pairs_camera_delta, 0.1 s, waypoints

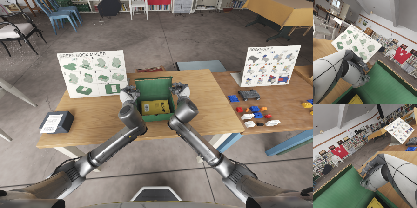R 91 -95 720, -57 -28 77, 77 -51 39, 9, tips 17 40 134, 26 67 137, 6 62 135, -11 56 131. L -114 -79 706, 42 -36 83, 88 37 -29, 8, tips 17 -42 132, 26 -69 136, 6 -64 134, -11 -62 131. Base. Head 0 50. Camera 677, 0 -64 -77

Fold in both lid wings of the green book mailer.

R: position x=-2 y=+29 z=+2 rotation rx=+3.5 ry=-0.9 rz=-0.2 grip=-9 thumb thumb_x=+1 thumb_y=+10 thumb_z=-3 index index_x=-2 index_y=-12 index_z=-3 middle middle_x=+0 middle_y=-5 middle_z=-2 ring ring_x=+0 ring_y=+0 ring_z=+0 | L: position x=+5 y=+29 z=+1 rotation rx=+3.7 ry=+0.0 rz=+0.6 grip=-8 thumb thumb_x=+0 thumb_y=-5 thumb_z=-2 index index_x=-1 index_y=+9 index_z=-3 middle middle_x=+1 middle_y=+2 middle_z=+0 ring ring_x=+0 ring_y=+0 ring_z=+0 | base forward=+0 left=-1 turn_left=+0.0 | head pan=-0.1 tilt=+0.0
